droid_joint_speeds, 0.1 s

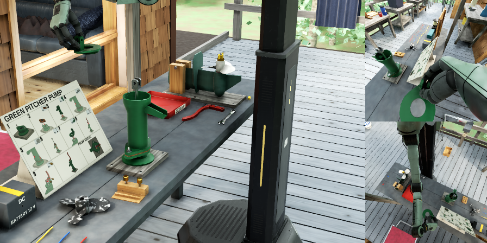R joints -31 52 53 32 -108 -36, 556 417 1168, -43 -23 -87, 3 96 -27, 20, tips 19 39 148, 30 76 150, 8 79 150, -14 51 67. Torso joints 843. Base. Camera -719 2273 1761, 38 -84 -38, -91 -41 1

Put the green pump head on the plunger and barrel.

[-0.03, -0.14, 0.31, 0.01, 0.01, 0.33, 0.96, 0.000, 0.000, 0.000, 0.000, 0.000, 0.000, 0.000, 0.000, 0.000, 0.000, 0.000, 0.000, -0.001, 0.000, 0.000, 0.00]
